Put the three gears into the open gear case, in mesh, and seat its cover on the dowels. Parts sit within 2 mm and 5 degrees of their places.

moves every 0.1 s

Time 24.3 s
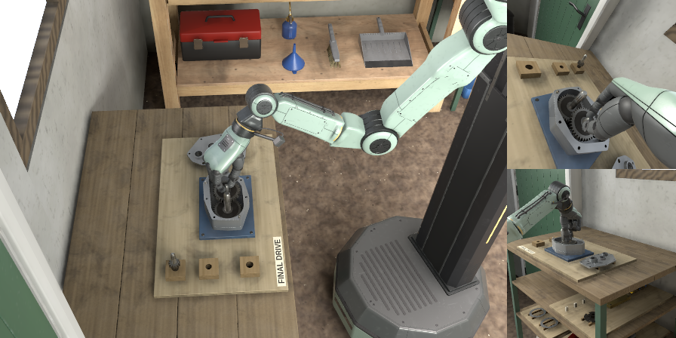C550 R482824503498600498418498443000t521543649i522570650m508554576r486552567e584800529

R500503499500500500500
hold
hold
R500502500t502514496i502487495
Rt501505499i501496499
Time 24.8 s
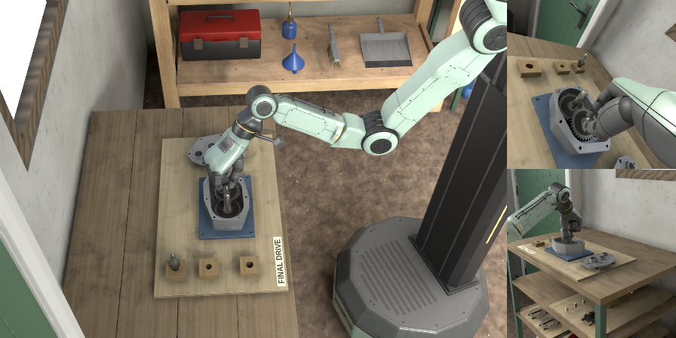C550 R482825503498600498418498443000t521542649i522569650m508554576r486552567e584800529

Rt500499500i500501500
hold
Rt500499500
Ri499501500
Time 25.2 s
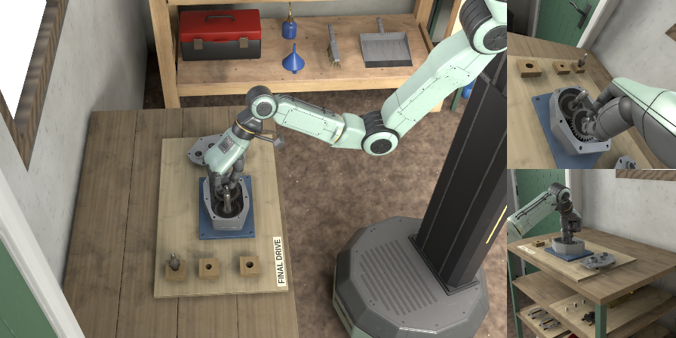C550 R482825503498600498418498443003t520540649i522571650m508554576r486552567e584800529

Rt500498500i499503500
Rt500493499i499507499m500499503r500498504
Rt500491499i499508499m500497505r500497507
Rt499494500i499506500m500499509r500497508
